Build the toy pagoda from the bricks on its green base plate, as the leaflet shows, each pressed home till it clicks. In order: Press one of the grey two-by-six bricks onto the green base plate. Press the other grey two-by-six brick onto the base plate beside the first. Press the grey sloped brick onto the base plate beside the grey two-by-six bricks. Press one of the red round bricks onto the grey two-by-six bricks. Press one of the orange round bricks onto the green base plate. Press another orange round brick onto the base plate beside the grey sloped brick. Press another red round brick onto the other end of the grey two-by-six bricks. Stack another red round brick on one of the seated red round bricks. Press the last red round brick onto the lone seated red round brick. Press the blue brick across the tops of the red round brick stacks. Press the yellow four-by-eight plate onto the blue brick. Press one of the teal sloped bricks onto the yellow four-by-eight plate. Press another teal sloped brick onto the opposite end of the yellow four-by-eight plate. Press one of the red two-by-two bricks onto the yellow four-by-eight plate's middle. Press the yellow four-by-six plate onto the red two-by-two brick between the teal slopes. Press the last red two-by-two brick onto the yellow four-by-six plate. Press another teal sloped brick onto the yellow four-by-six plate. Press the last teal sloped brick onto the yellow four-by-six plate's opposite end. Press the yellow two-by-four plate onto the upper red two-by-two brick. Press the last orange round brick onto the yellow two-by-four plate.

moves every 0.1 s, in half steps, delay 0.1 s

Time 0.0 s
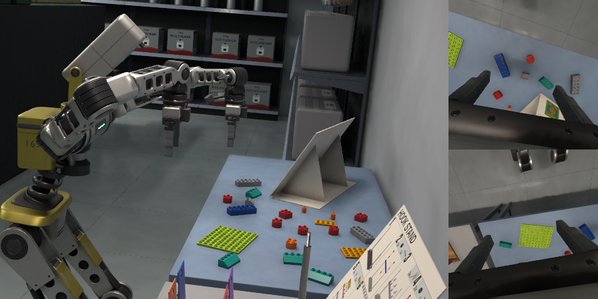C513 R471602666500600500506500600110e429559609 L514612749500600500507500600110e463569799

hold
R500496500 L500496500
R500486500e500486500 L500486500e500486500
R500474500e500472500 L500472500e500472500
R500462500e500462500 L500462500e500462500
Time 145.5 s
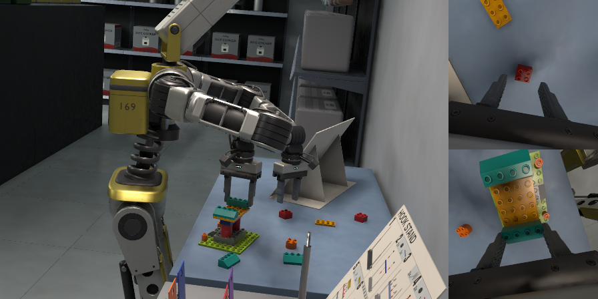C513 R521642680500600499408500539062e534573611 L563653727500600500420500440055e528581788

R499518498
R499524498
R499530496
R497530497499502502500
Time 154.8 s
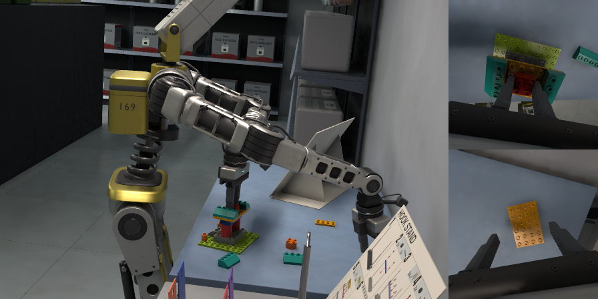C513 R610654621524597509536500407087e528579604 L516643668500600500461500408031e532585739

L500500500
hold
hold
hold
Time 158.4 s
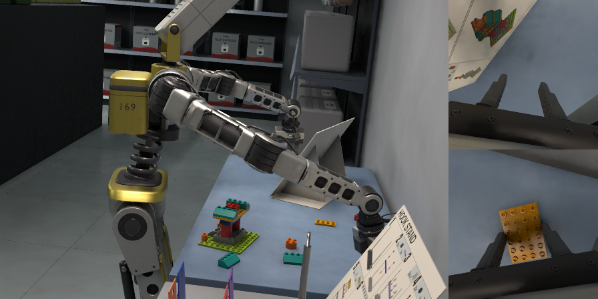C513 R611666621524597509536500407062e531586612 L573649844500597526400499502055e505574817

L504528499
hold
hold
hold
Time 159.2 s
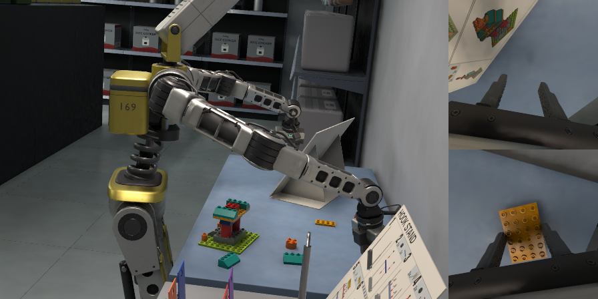C513 R608658625524597510540499408062e529580605 L572641840500597523400500502055e502570819

R432458587501472502500 L488386462484500500500
R428466592501466502500 L485384461484500500500
R428470594502462501500 L485382459484500500500
R429470596502460499500 L485382459482500501500e489460505
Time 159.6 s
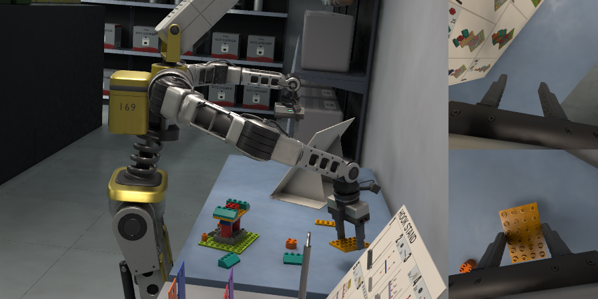C513 R593650645521597516561500420062e525575598 L569616832501599511400501502055e496562823

R428470594500458500500 L488386462484500502500
R430472592501456502500 L488394464486500502500
R431472591501456502500 L490418472490500501500
R430472592500456500500 L493444481
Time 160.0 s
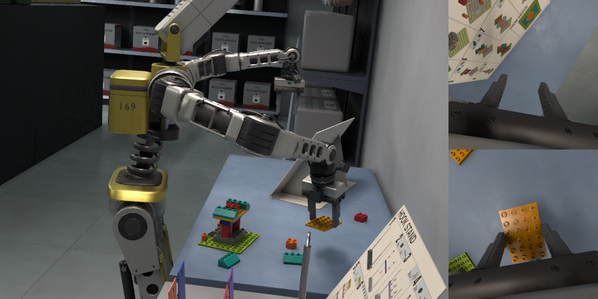C513 R579644662515597521580500441062e525573598 L567595825501600501400501502055e496556823

R429472590500454500500 L495472491498500501500
R431472589501454502500e525488531
R431472589501456502500e529486540
R431472589500456500500
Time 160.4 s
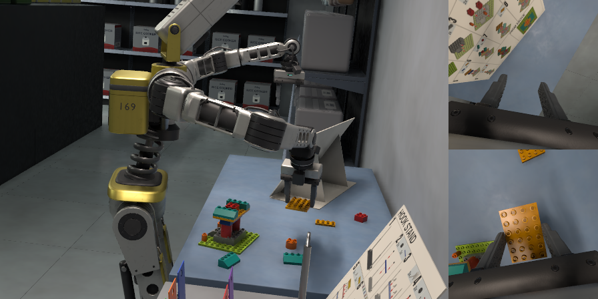C513 R562637685506597525597500475062e531570606 L566589823500600500400500502055e496554823

R429472590500458500500
R429470590501458502500
R427470590501460502500
R428472592502464499500
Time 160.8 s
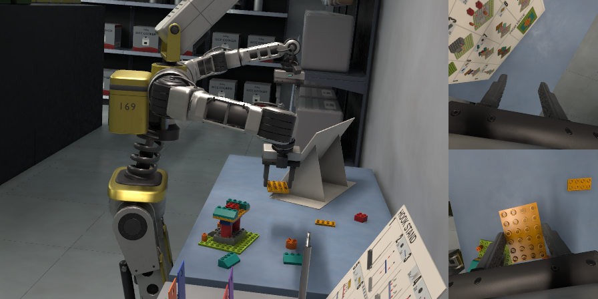C513 R546631704498597525600500507062e538569619 L566589823500600500400500502055e496554823

R429472590502468499500
R434472584500472500500
R447478566500482500500e513486571
R464484545501490502500e507490548
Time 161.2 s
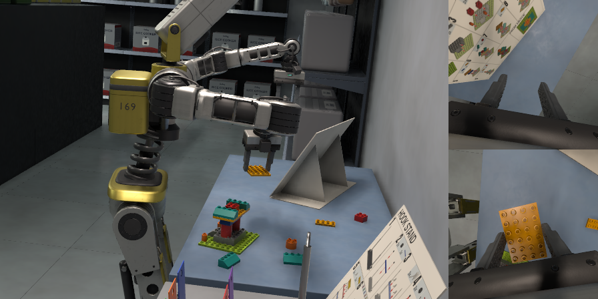C513 R532625722493597525596500527062e543566637 L566590823500600500400500502055e496554823

R483492523501494502500e503492526
R496498507e501496510 L502498499
Re499504498
hold
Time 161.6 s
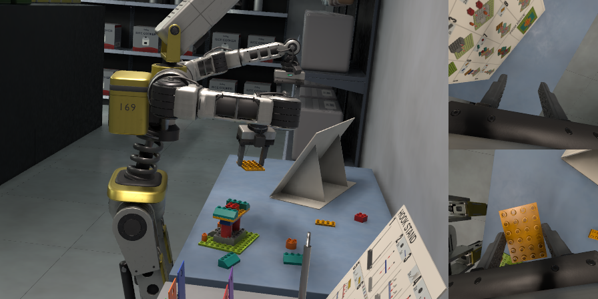C513 R530624725492597524595501530062e543566640 L566589823500600500400500502055e496554823

hold
hold
R500500500
B499500497
B497500489
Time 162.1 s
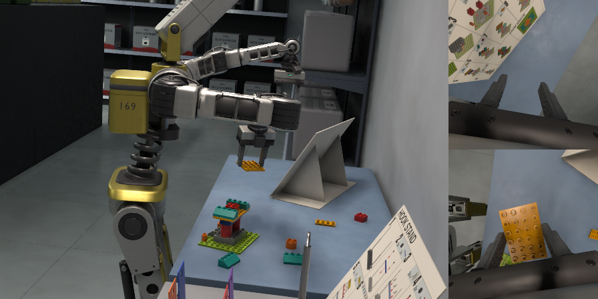C513 R530624725492597525595501530062e543566640 L566589823500600500400500502055e496554823

B495500477
L501498498 B492500464
B488501453
R499500498 L501500496 B486501443
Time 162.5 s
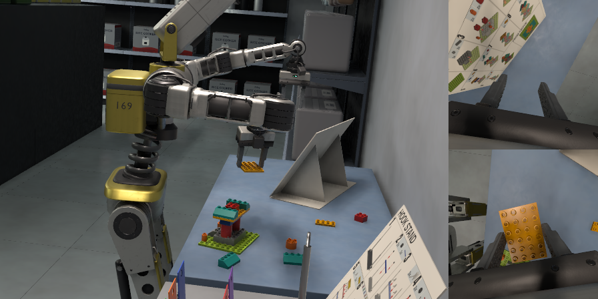C513 R529624719494597525598501522062e533566631 L573589813500600500401500510055e505554818

B484501435
R499500498 B483501430
B482501426
B482501425
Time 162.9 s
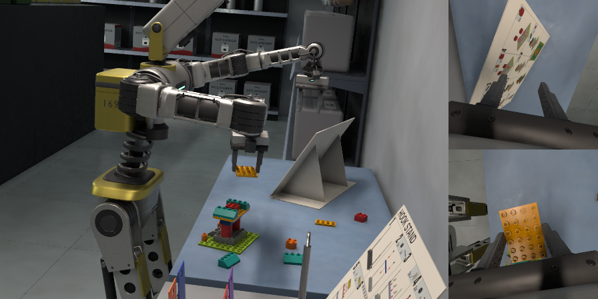C513 R524624703499597526600500502062e509566616 L586590786500600500405500530055e521554804

B482501426
B483501430
B484501436
B486501444
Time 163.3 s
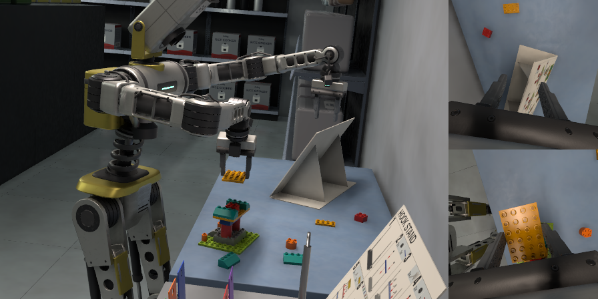C513 R515624688505597526598500479062e482566607 L594589755500600500414500550055e535554788

B489501453
L501500502 B492500464
B494500477
L501500502 B498500490
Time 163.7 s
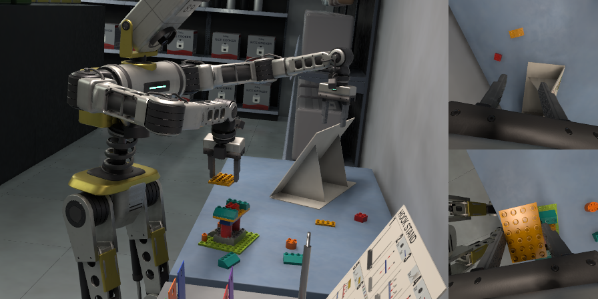C513 R508624680508597525594500467062e467566604 L596589737500600500421500561055e540554778

R501500504 L499500504 B507500494
R502500501 B520500491
B530500486
B529500486
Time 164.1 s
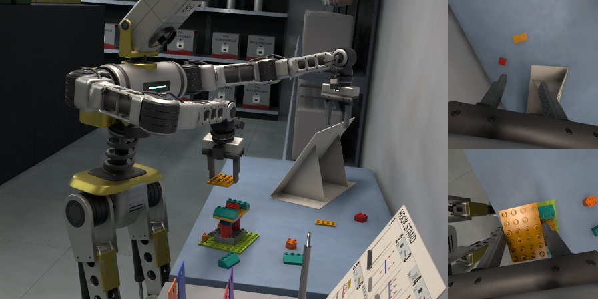C513 R510624677509597524594500465062e468566602 L598589732501600500422501563055e544554775

B516500491
L497498505500500500500
hold
hold
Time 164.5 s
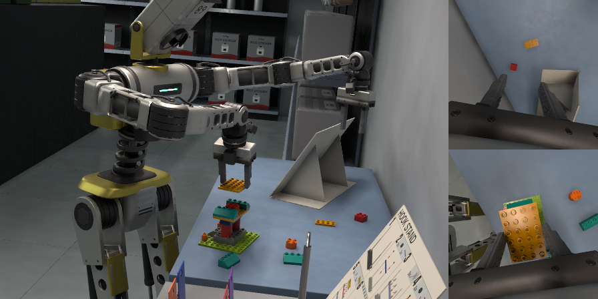C513 R516624670509597524592501462062e472566596 L607590722500600500424500565055e553554766

hold
hold
hold
R499520496 L507528504501500498500
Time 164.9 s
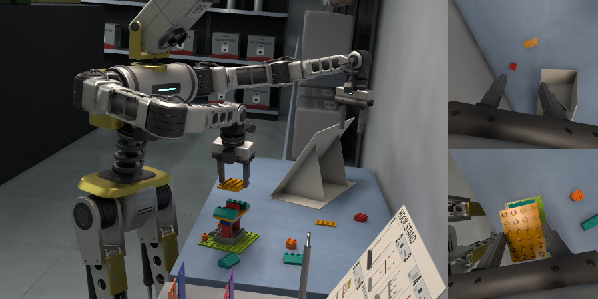C513 R516624670509597524593500462062e472566596 L606589723500600500424500565055e552554767

R500540492500502500500 L519560507503500497500
R500546494 L530592513507500494500
R499542496 L535612515510500491500
R499534498 L538620519512500491500
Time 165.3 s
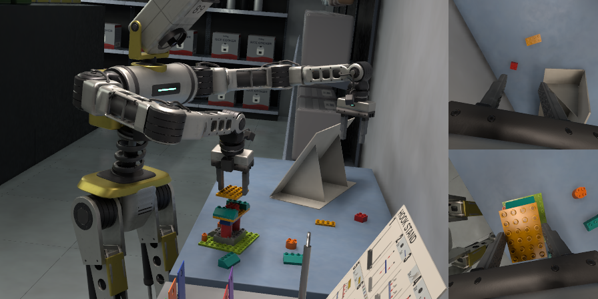C513 R516632669509597524592501461062e471571596 L611605725504600504424500565055e553560767

R499524498 L540620518513502488500
R500512500 L540622516513502486500
L538620517513500488500
L535612515511500489500
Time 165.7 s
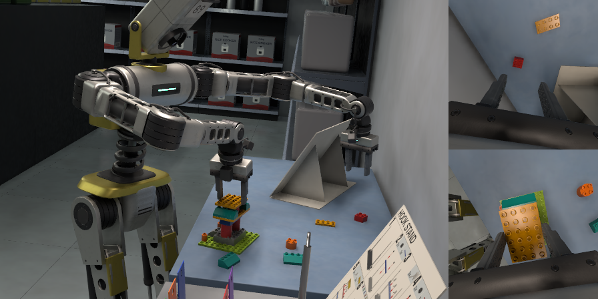C513 R516636669510597524592500461062e471573596 L619632729512598514425500566055e555568761

L532598512508502492500
L523572508505502495500
L516546504
L507522502501500498500
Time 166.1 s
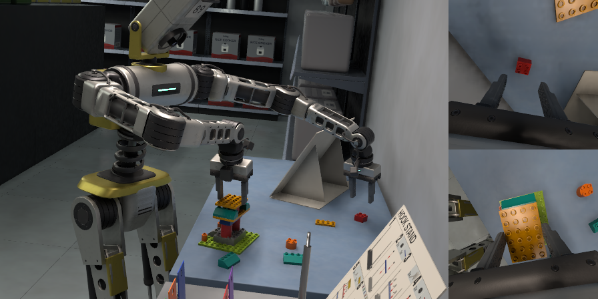C513 R516636669510597524592500461062e471573596 L625651731517597519425500566055e556576753

L502506499
hold
hold
hold
hold
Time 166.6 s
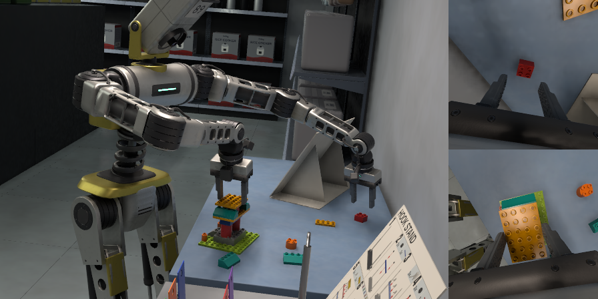C513 R516636669510597524592500461062e471573596 L626652731517597520425500566055e556576753

L501498502
R501500502
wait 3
R501502502
R502504501
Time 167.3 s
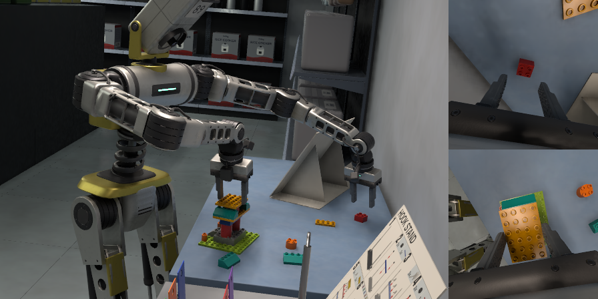C513 R516636669510597524592500461062e471573596 L626652731517597520425500566055e556576753

R502508501
R501510502
R500514500498500501500
R498520501
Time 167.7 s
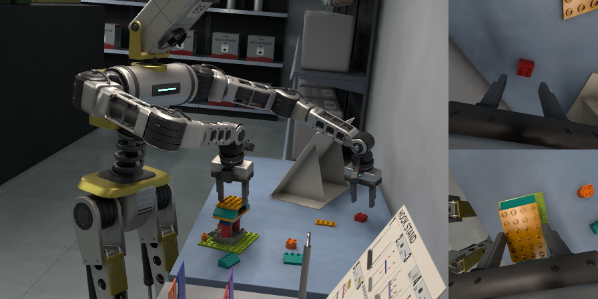C513 R516638669510597524592500461062e471573597 L626652731517597520425500566055e556576753

R498528499499500502500
R496536499
R495540497497502505500
R493540498
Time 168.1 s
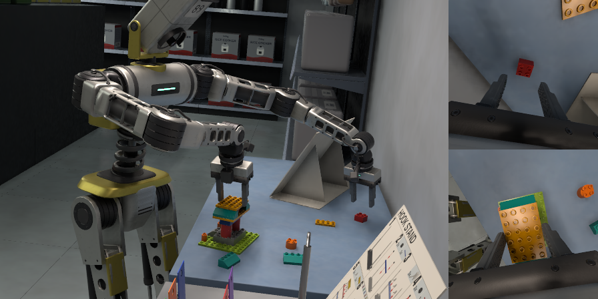C513 R516639670510597524592500461063e471574597 L626652732517596520425500566055e556576753

hold
hold
R496518499499500502500
R498504501500500500512
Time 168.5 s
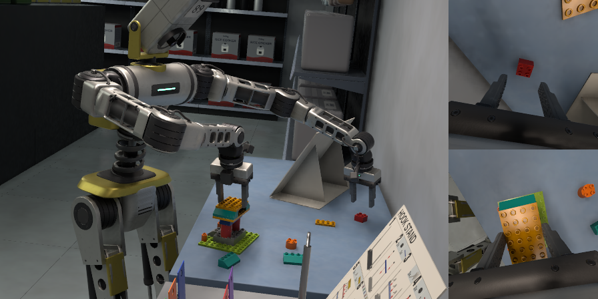C513 R516639670510597523592499461062e471574597 L626652732517597520425500566055e556576753

R498500501
hold
hold
hold
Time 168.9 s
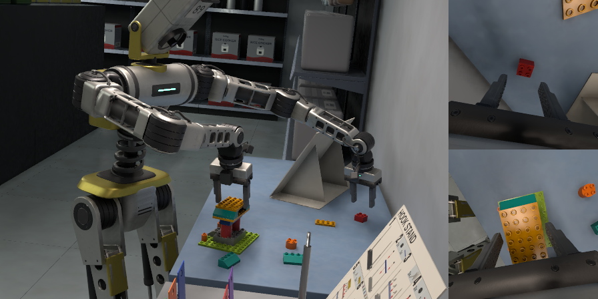C513 R516639670510597524592500461074e471574597 L626652731517597520425500566055e556576753

hold
R499476498 L501522502
R497456488500502500513 L501542504
R489458459499516502500 L502548506
R479474431497532503500 L503544503
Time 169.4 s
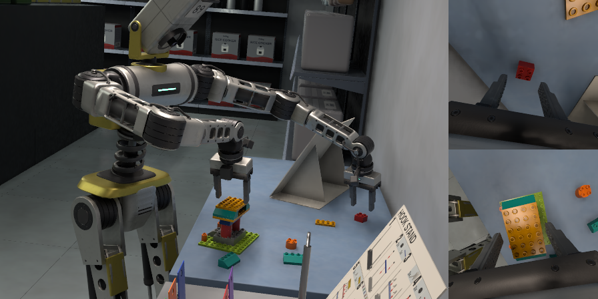C513 R515633668511597523591500459088e469570594 L626658732517597520425500566055e556580750

R473494416495544503500 L501534504
R472508412493550506500 L501524502500500500460
R473516414493556506500 L501512502498500501460
R474518418493558506500e448494469 L502504499499500498460
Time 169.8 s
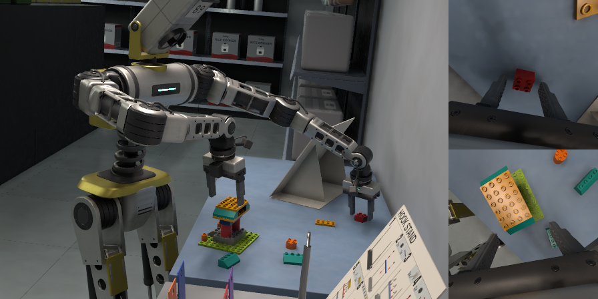C513 R510632649514598515572500431087e456569584 L626665733517597519425500566035e555583746

R473518422494560508500e454494475 L500500500499500498490
R473516424494560510500 L500500500500500500490
R473516424496560509500 L501500502501500502490
R474518426498560509500
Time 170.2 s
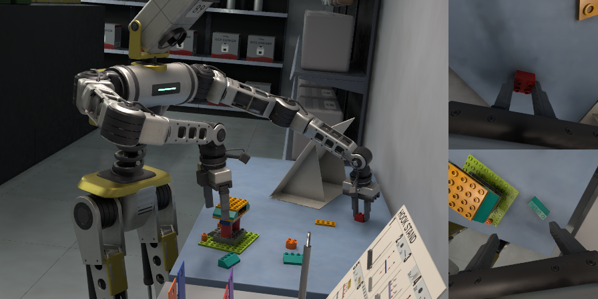C513 R504636632513599505534500406087e445568579 L627665733517597519425500566030e555583746

R474518426499560511500
R473516424499560511500
R471516423500558508500
R470518421500556508500
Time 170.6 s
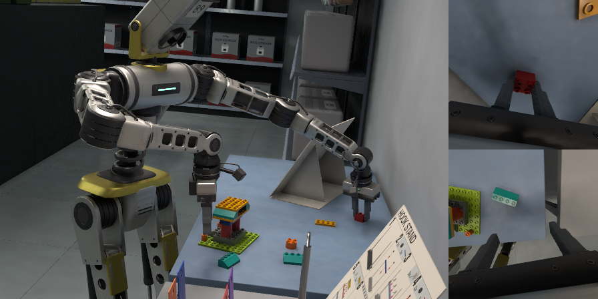C513 R498640616506600499489500401087e434569575 L627665733517597519425500566030e555583746

R470518419502552508500e454498492
R472518420502546508500e457498493
R476514436502532506500e465496495
R484510457501518502500e477502498
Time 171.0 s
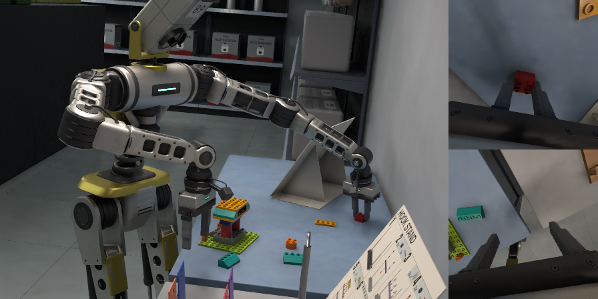C513 R491643598500600500453500412087e425569574 L627665733517597519425500566030e555583746

R494504479500508500500e489498499
R498502494e500498500
hold
hold
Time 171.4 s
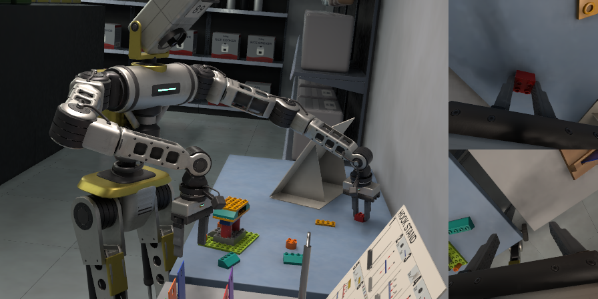C513 R490644594500600500448500415087e424569574 L626665733517597519425500566030e555583746

R500500500500500500500 L493474496499498498500
L480450489500494500500
L453444473500484500500e499454550
L424452458500472500500
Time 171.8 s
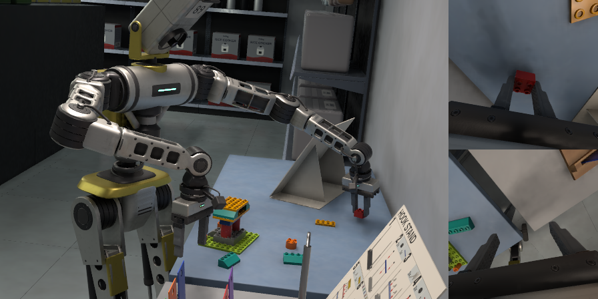C513 R490644594500600500448500415087e424569574 L623658731517597520423500564030e555577754

R500500500 L408460450501464502500
L400466446499456502500
L399470442501452502500
L400472444501448502500
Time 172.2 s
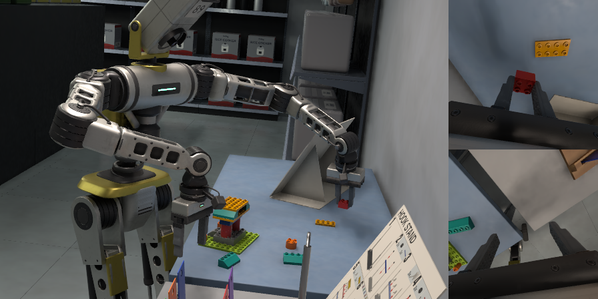C513 R490644594500600500448500415087e424569574 L603649720511597523408501539030e554572760

L402474444501446502500
L402474446500444500500
L404474443500444500500
L406474445499442502500
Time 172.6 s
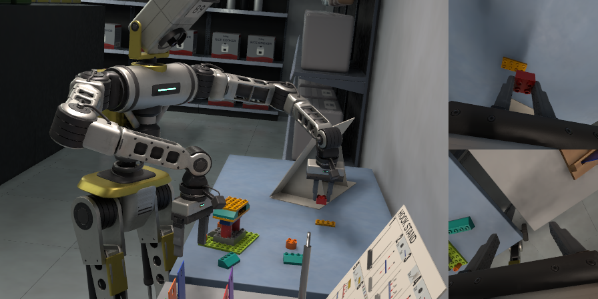C513 R490644594500600500448500415087e424569574 L582643708501597526400501499030e555572758

L407474447499442502500e506498478
L405474447501442502500e507498473
L406474445500444500500e507502471
L406474445500444500500e507500471
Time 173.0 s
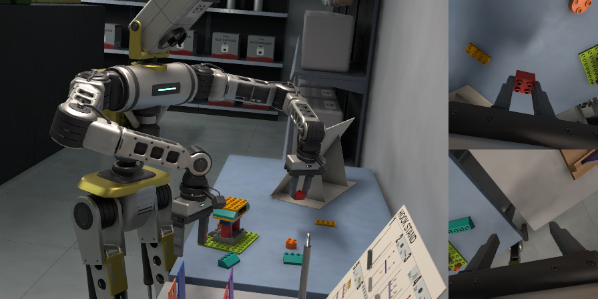C513 R490644594500600500448500415087e424569574 L561637696489597523409500458030e556572753

L404472445500444500500e506502467
L404472443501446502500e506502461
L401472440501450502500e506504453
L401472440500452500500
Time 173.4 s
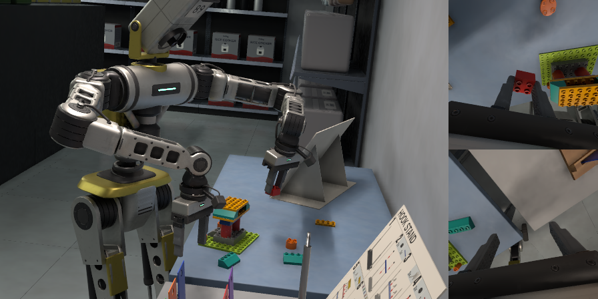C513 R490644594500600500448500415087e424569574 L540631684481597518433500425030e558572744

L406478443500458500500
L416486448498466501500
L433506460498476501500
L453526471500486500500
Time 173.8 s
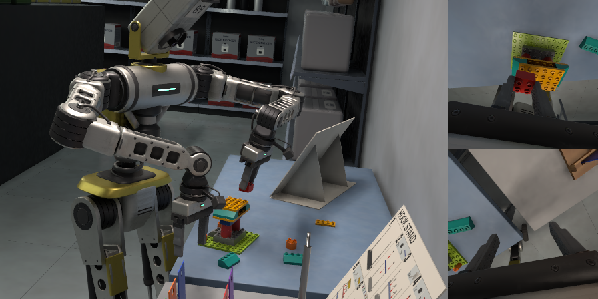C513 R490644594500600500448500415087e424569574 L520627672477597511457500410030e558574733

L475534484501492502500
L490530494
L500520500
hold
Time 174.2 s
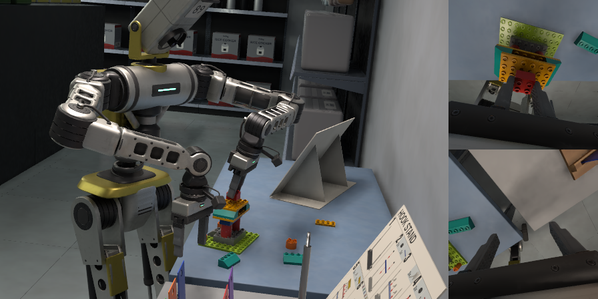C513 R490644594500600500448500415087e424569574 L515633669476597510462500408030e557578730

hold
hold
hold
L498500499499502498500
L497502497
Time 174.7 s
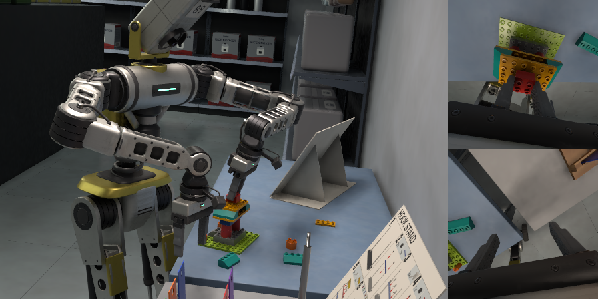C513 R490644594500600500448500415087e424569574 L515634669476597510461500408030e557578730

L498506499
L500508500
L500512500
L501516502
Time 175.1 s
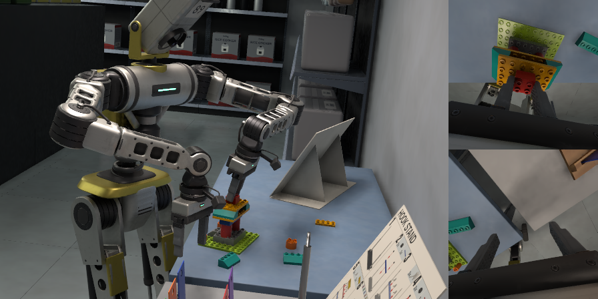C513 R490644594500600500448500415087e424569574 L515635669477597510461500408030e557579730

L499520502
L499520502
L499520502502500499500
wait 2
L501510502
L502502499500500500512
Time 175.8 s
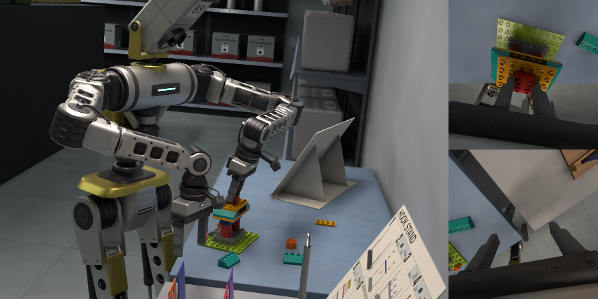C513 R490644594500600500448500415087e424569574 L515636669477597510461500408030e557579730

hold
L500500500
hold
hold
